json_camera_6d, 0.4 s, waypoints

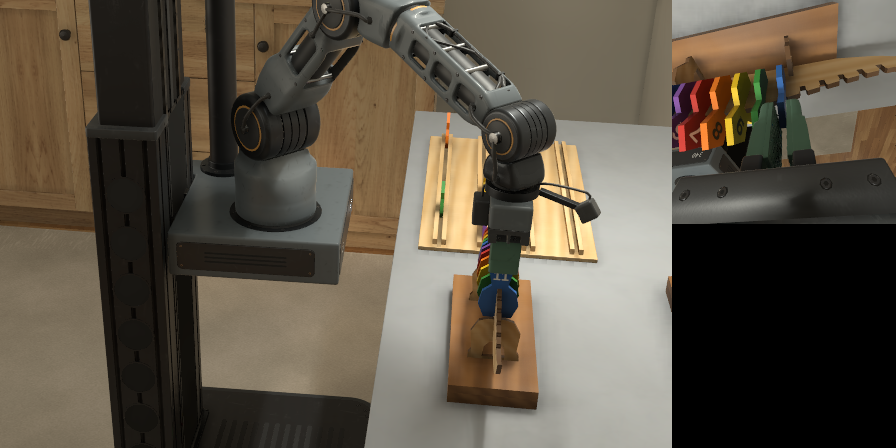R 224 50 1467, -3 89 46, -13 45 -88, 9. Base. Camera 888, 2 -89 -46
{"arm": {"position": [0.224, 0.050, 1.467], "rotation": [0.991, 0.085, -0.100, -0.128, 0.450, -0.884], "gripper": 0.009}, "base": [0.000, 0.000, 0.000]}

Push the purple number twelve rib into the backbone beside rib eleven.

{"arm": {"position": [0.227, 0.000, 1.475], "rotation": [0.972, 0.132, -0.196, -0.234, 0.439, -0.867], "gripper": 0.010}, "base": [0.000, 0.000, 0.000]}
